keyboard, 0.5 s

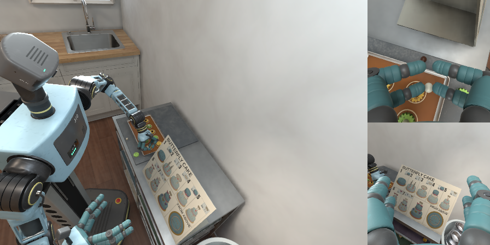R -127 588 177, 63 7 77, 76 -26 -59, 112, tips 19 -66 131, 19 66 131, -19 66 131, -19 -66 131. L -79 929 655, 39 84 -38, -69 -1 -73, 7, tips 19 12 108, 19 -11 107, -19 -13 108, -19 13 108. Base. Camera 988, 10 71 70, 99 -14 0

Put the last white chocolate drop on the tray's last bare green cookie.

L> d29 f6 w92 q18
